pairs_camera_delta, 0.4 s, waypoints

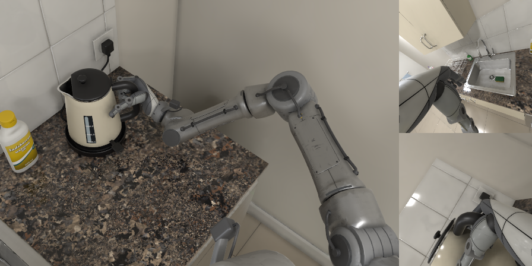R -256 -124 1211, -94 0 -35, -19 -83 53, 48, tips 6 -31 122, 22 41 74, 7 26 74, -7 23 70. L -80 262 540, -9 60 79, 99 -5 15, 104, tips 9 10 133, 25 -112 135, 6 -113 135, -11 -113 131. Camera 1087, 9 -60 -80

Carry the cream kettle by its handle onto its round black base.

R: position x=-2 y=+15 z=+7 rotation rx=-1.0 ry=+6.3 rz=-9.3 grip=-1 thumb thumb_x=+0 thumb_y=+1 thumb_z=+0 index index_x=+0 index_y=+2 index_z=-3 middle middle_x=+0 middle_y=+0 middle_z=+0 ring ring_x=+0 ring_y=+0 ring_z=+0 | L: position x=+0 y=+0 z=+0
